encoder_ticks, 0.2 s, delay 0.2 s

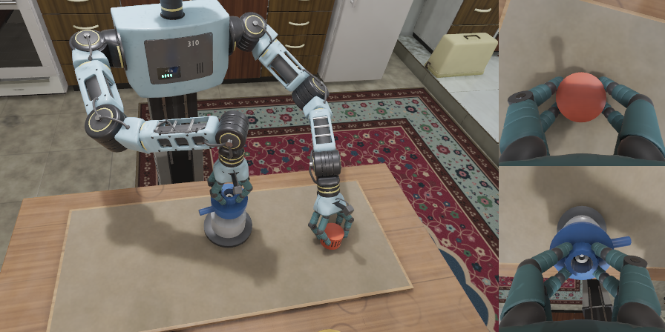R joints 76 4 -66 70 68 -106 159, 515 11 168, 0 0 -100, -16 -99 0, 23, tips 19 -19 130, 19 20 131, -19 21 130, -19 -21 130. L joints 52 35 -52 72 -137 68 -58, 661 272 46, 48 3 -88, 6 -100 0, 42, tips 19 28 130, 19 -30 131, -19 -31 131, -19 30 130. Torso joints 888. Base. Camera 1034 -204 883, -61 31 -73, 38 92 7
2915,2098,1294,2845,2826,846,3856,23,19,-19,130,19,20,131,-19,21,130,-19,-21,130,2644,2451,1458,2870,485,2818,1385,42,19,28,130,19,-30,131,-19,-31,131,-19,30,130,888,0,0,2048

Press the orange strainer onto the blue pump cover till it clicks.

2915,2100,1297,2853,2828,842,3858,29,20,-23,130,19,24,131,-19,25,130,-19,-24,130,2642,2453,1458,2875,485,2818,1387,27,18,-2,118,20,18,104,-18,19,103,-18,-17,103,888,0,0,2048
